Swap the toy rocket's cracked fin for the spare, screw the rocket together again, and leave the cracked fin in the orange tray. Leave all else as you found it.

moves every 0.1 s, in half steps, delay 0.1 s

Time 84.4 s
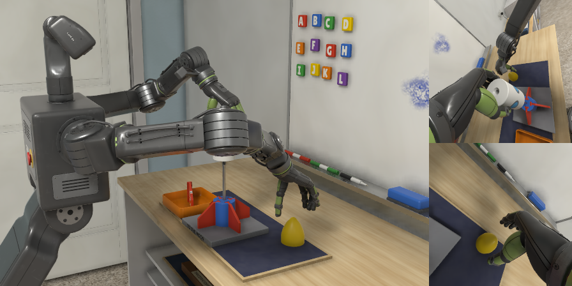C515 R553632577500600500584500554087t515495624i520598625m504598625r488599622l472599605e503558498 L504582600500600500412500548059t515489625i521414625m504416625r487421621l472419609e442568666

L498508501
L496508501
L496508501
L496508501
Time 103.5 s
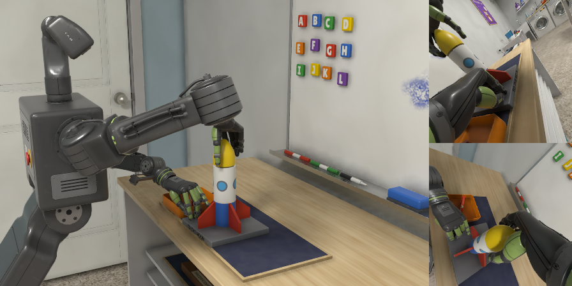C515 R505600600500600500531500595074t515502625i521591625m504592626r488592622l473590609e499543502 L478650606537586465438551559000t514453622i522448626m503450625r488453622l472410609e386619682

hold
R501498498500500500500
hold
hold
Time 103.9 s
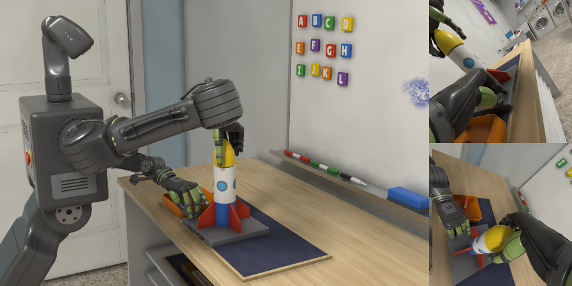C515 R505600600500600500527500596074t515502625i521591625m504592626r488592622l473590609e500544501 L478650606537586465438551559000t514453622i522448626m503450625r488453622l472410609e386619682

hold
hold
R498500499
hold
hold
R501500498
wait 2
Rt500504500i500495500m500496500r500495500l499496500
Rl499496500
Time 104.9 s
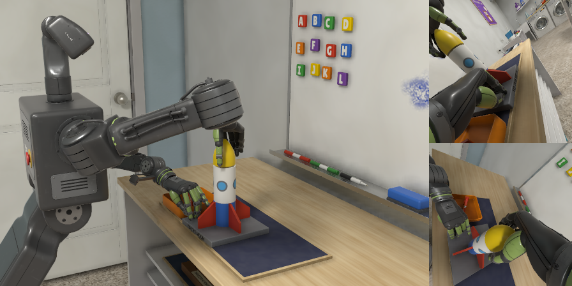C515 R505601600500600500528500596074t515502625i521591625m504592626r488592622l473589609e500545501 L478650606537586465438551559000t514453622i522448626m503450625r488453622l472410609e386619682

R500498500500502500500t500504500i500495500m500495500r500495500l500498500
R498498499500506500500t500504500i500495500m500495500r500495500
R499498498500528500500t500504500i500495500m500495500r500495500l499503498
R497498497500554500500t500504500i500495500m500495500r500495500l499505498
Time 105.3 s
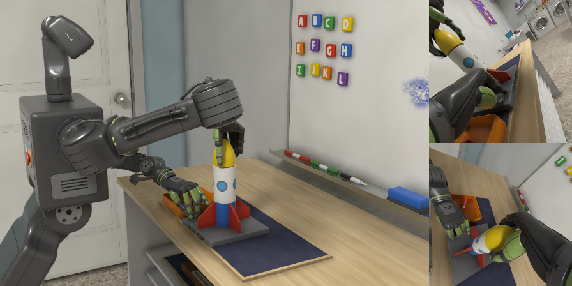C515 R505601600500600500532500595063t515507625i521585625m504586626r488585622l474583611e500544501 L478650606537586465438551559000t514453622i522448626m503450625r488453622l472410609e386619682

R497500497498574499500t500504500i500501500m500495500r500495500l499508498
R497500497498586499500t500504500m500499500r500495500
R498500499500596500500t500501500i500499500r500498500
R498500501500604500500t500505500i499495500m500497499
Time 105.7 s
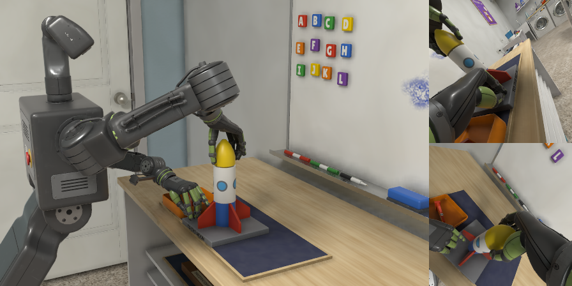C515 R505601600500600500578500563060t515510625i522586625m504585626r488579622l473589609e498537508 L478650606537586465438551559000t514453622i522448626m503450625r488453622l472410609e386619682

R499500502500610500500t500510499i499491500m500495499
R499500502500612500500t501514499i499491500m501494499e474472611
R499500502498612501500
R500500500498612501500t502514499i500491499m501493499r500499500
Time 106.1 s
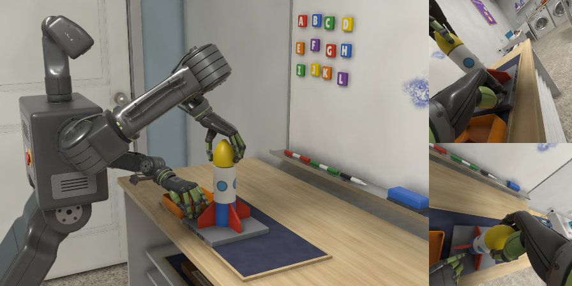C515 R505601601500600500599500486058t514511624i521584626m504584626r488579622l473590609e494530529 L478650606537586465438551559000t514453622i522448626m503450625r488453622l472410609e386619682

R502500501500612500500m500493499
R502500501500612500500
R502500501499612502500e488528565
R502500501499612502500
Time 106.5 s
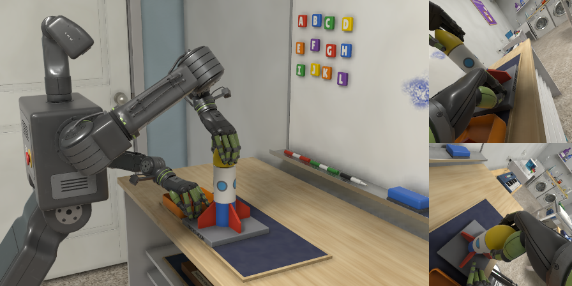C515 R505601601501600500556500417058t514511624i522584625m504584625r488578622l473590609e490532548 L478650606537586465438551559000t514453622i522448626m503450625r488453622l472410609e386619682

R502500499500614500500
R502500499500614500500
R502500499500612500500e506528514
R502500499502612501500
